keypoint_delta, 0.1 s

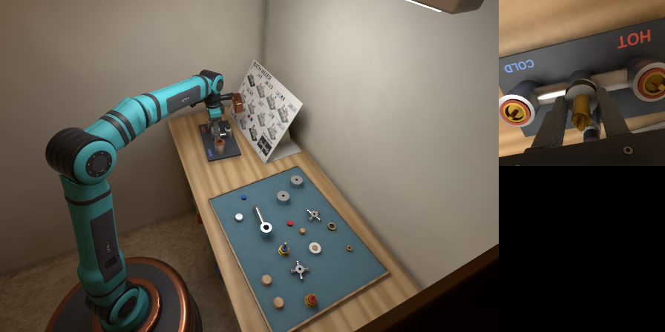R -152 745 945, -1 100 0, -29 0 96, 36. Camera 825, 0 73 69, 100 0 0

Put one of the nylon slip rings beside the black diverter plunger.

R499511499505500490498500513
